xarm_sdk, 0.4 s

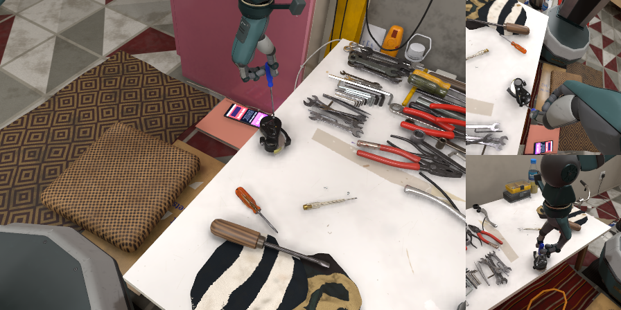R 684 -218 544, 49 -28 -82, -72 40 -57, 0, tips 28 42 123, 18 60 107, 4 48 121. Camera 80 -556 1086, 53 37 -76, 58 -82 0
arm.set_servo_cartesian([683.6, -218.1, 543.9, -145.6, -0.5, -119.3])
arm.set_gripper_position(0)
arm.move_thumb(28.1, 42.0, 123.4)
arm.move_index(18.2, 59.5, 107.3)
arm.move_middle(4.1, 48.3, 120.5)

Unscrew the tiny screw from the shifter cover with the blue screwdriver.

arm.set_servo_cartesian([684.0, -220.3, 548.3, -139.7, 2.5, -146.2])
arm.move_thumb(20.6, 44.9, 122.7)
arm.move_index(17.9, 59.2, 106.9)
arm.move_middle(4.4, 46.5, 119.6)
